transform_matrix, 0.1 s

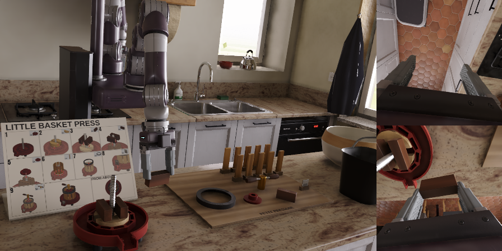R -64 -648 197, 2 -23 -97, 99 14 -1, 71. L 190 415 353, 0 0 -100, 0 100 0, 94. Base. Camera -546 -1574 623, 50 82 -26, 86 -50 10
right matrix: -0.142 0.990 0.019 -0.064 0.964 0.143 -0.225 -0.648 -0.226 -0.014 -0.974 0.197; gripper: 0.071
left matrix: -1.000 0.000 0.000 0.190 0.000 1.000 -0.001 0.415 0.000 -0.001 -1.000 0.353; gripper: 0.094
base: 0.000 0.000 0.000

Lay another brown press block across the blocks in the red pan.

right matrix: -0.117 0.993 0.013 -0.121 0.963 0.116 -0.244 -0.655 -0.243 -0.016 -0.970 0.185; gripper: 0.061
left matrix: -1.000 0.000 -0.002 0.190 0.000 1.000 -0.001 0.415 0.002 -0.001 -1.000 0.353
